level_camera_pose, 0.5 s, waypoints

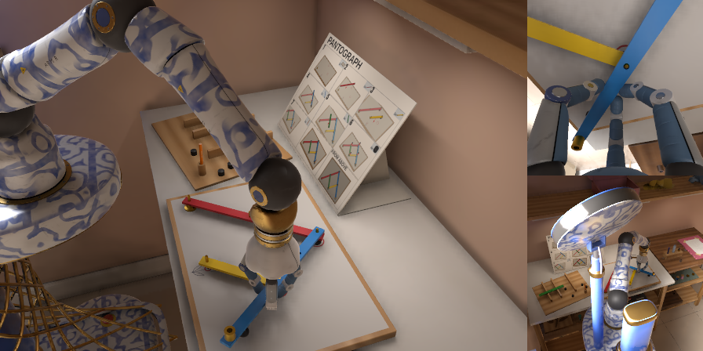R 3 645 496, -3 100 2, 84 3 -54, 17, tips 0 -24 146, 11 8 144, -9 8 145. Base. Camera 705, -1 61 79, 100 2 0
R501661374497600502584503446017t500500500i500500500m500500500 B500500500

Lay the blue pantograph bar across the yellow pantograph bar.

R500661374497600502584503446002t500506497i500497500m501495498
